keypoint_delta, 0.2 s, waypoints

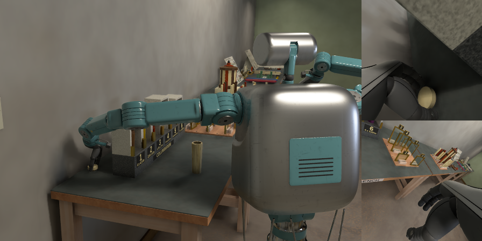R 575 349 1735, 1 100 -1, -17 1 98, 50, tips 15 14 124, 21 80 125, 4 80 125. L -370 598 1551, -20 98 1, -6 0 -100, 57, tips 15 -10 124, 21 -83 125, 4 -83 125. Base. Camera 612, 0 25 97, 100 -1 0

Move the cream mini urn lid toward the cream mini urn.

R500500500501500495500500504t500500500i501500500m500500500 L500504500500499505499499496t500500500i500500500m500500500 B500500500
